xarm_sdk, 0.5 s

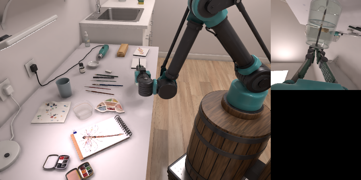R 725 251 112, 85 -52 -12, 52 85 0, 4. Camera -58 871 668, 65 -48 -59, -60 -80 0
arm.set_servo_cartesian([724.8, 251.0, 112.2, 179.7, 83.1, 148.1])
arm.set_gripper_position(29)

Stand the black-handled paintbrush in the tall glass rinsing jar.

arm.set_servo_cartesian([724.8, 250.8, 112.7, 179.6, 82.9, 148.1])
arm.set_gripper_position(190)
